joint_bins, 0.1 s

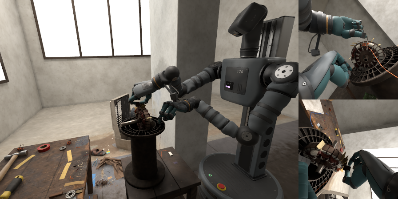R joints 65 2 -46 80 -9 -104 11, 587 -110 725, 15 -63 -76, 99 11 11, 9, tips 18 30 107, 18 63 109, 6 44 67, -10 42 60, -21 40 54. L joints 29 -1 -58 101 -59 -86 64, 514 -1 669, 73 23 -64, -61 -20 -77, 0, tips 21 -44 80, 18 -47 124, 6 -44 75, -10 -40 66, -22 -39 60. Torso joints 412. Camera 732 533 935, -29 -92 -28, -95 31 -3

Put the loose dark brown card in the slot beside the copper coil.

128 127 128 127 128 128 129 13 128 128 128 128 128 128 128 128 128 128 128 128 128 128 128 128 128 128 128 128 128 128 0 128 128 128 128 128 128 128 128 128 128 128 128 128 128 128 128
